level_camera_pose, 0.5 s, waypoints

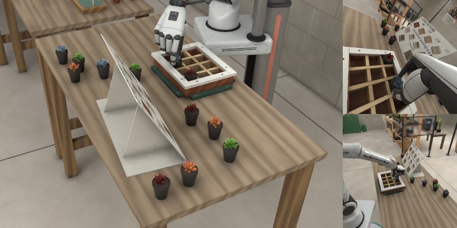R 29 831 1483, -1 100 0, -29 0 -96, 27, tips 21 33 176, 22 98 178, 9 63 94, -14 59 84, -31 57 76. Base. Camera 914, 1 60 80, 100 -1 0
R507708621499600500471500404027t500500500i500500500m500500500r500500500l500500500 B500500500

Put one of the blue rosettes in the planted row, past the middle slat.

R507706621500600500471500404029t500498500i500501500l501500500
